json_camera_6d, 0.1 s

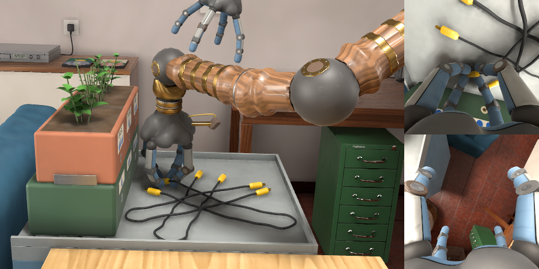R 14 -281 1654, -34 86 37, 35 -24 90, 195, tips 0 -110 179, 109 0 179, 0 109 179, -109 0 179. L -86 104 1302, -6 90 44, 81 30 -51, 26, tips 0 23 179, 16 0 176, 0 -23 178, -21 0 178. Camera 510, 3 -95 -30
{"right": {"position": [0.014, -0.281, 1.654], "rotation": [-0.871, -0.439, 0.221, 0.352, -0.244, 0.903], "gripper": 0.195, "thumb": [0.000, -0.110, 0.179], "index": [0.109, 0.000, 0.179], "middle": [0.000, 0.109, 0.179], "ring": [-0.109, 0.000, 0.179]}, "left": {"position": [-0.086, 0.104, 1.302], "rotation": [0.590, -0.323, 0.740, 0.805, 0.304, -0.509], "gripper": 0.026, "thumb": [0.000, 0.023, 0.179], "index": [0.016, 0.000, 0.176], "middle": [0.000, -0.023, 0.178], "ring": [-0.021, 0.000, 0.178]}}

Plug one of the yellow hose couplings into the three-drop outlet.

{"right": {"position": [0.014, -0.281, 1.654], "rotation": [-0.871, -0.439, 0.221, 0.352, -0.244, 0.904], "gripper": 0.195, "thumb": [0.000, -0.110, 0.179], "index": [0.109, 0.000, 0.179], "middle": [0.000, 0.109, 0.179], "ring": [-0.109, 0.000, 0.179]}, "left": {"position": [-0.085, 0.106, 1.303], "rotation": [0.591, -0.324, 0.739, 0.805, 0.299, -0.513], "gripper": 0.010, "thumb": [0.000, 0.015, 0.175], "index": [0.011, 0.000, 0.173], "middle": [-0.001, -0.011, 0.173], "ring": [-0.010, 0.000, 0.173]}}
